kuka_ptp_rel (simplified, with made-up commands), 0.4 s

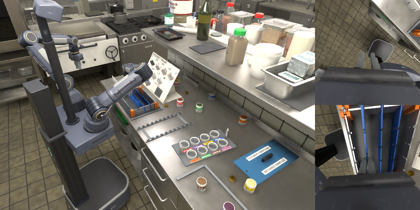R joints 7 57 50 99 -63 71 -4, 437 -20 106, 0 0 -100, 97 -25 0, 3. L joints -19 -18 -39 116 -31 74 6, 260 400 250, 0 0 -100, 30 -96 1, 18. Torso joints 579. Base. Camera -381 -1156 1009, 57 58 -59, 71 -70 0

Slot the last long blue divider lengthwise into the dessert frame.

R: PTP_REL {A1 0.32, A2 2.29, A3 -1.22, A4 0.51, A5 -2.56, A6 -1.73, A7 1.23}
R: GRIP(0.0)
L: PTP_REL {A1 0.00, A2 -0.08, A3 0.11, A4 -0.09, A5 0.00, A6 0.19, A7 0.03}
SET_torso({t1 -0.8})
